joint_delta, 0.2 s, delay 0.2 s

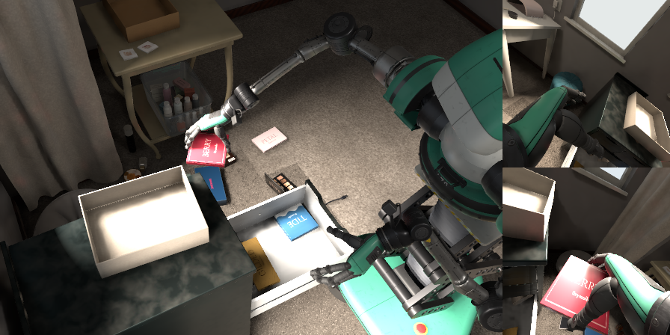R joints 69 89 -83 88 65 -23 56, 528 -561 383, 18 17 -97, 84 -54 6, 96, tips 15 -19 120, 21 111 121, 5 111 124, -13 111 119, -28 105 102. L joints 21 14 -38 139 -13 -83 109, 480 -2 560, 50 -72 -48, -75 -64 18, 96, tips 15 12 123, 21 -106 124, 4 -106 125, -13 -107 122, -28 -104 102. Torso joints 155. Camera 940 447 1641, -31 -54 -78, -88 47 2

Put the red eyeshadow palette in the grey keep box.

R573459594445655366311500t496518504i499485504m501488502r501493502l499500500 L500500500500501500500500
